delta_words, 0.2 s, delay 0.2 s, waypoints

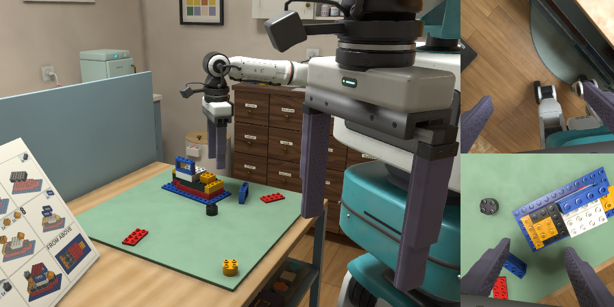R -37 391 1082, -1 100 0, -29 0 96, 77. L 122 209 359, 0 100 0, -42 0 91, 128. Base. Camera 1354, 0 33 94, 100 0 0

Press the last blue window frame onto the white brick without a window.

R right 34 down 13 near 9 cw 9 L right 0 B500500500
